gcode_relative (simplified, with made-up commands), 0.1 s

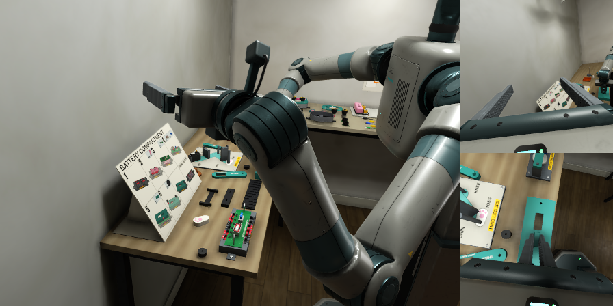R 436 -398 900, -3 -37 -93, -100 9 0, 14. L 641 347 1397, 56 -83 -7, -83 -55 -13, 128. Camera 519 934 1556, 6 -90 -42, -100 -8 4

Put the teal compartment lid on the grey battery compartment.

T1 G91 G1 X0.1 Y0.8 Z19.6 A0.0 B0.0 C0.0 S0.1
